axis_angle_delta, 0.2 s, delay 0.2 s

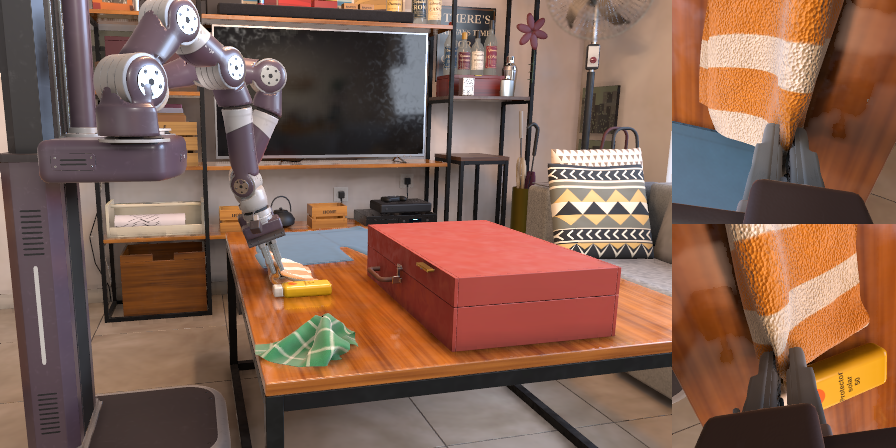R 359 34 59, 31 0 -95, 95 -2 31, 10. L 360 201 58, 30 -1 -95, -95 1 -30, 9. Base. Camera 169 -1345 423, 24 95 -18, 97 -24 0

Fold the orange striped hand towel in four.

right position: -2.5 -0.1 -1.9; rotation: 0.00 -1.00 0.01 3.4; gripper: 0.6
left position: -2.6 0.1 -1.8; rotation: -0.04 -1.00 0.00 3.6; gripper: 0.5
base: 0.0 0.0 0.0
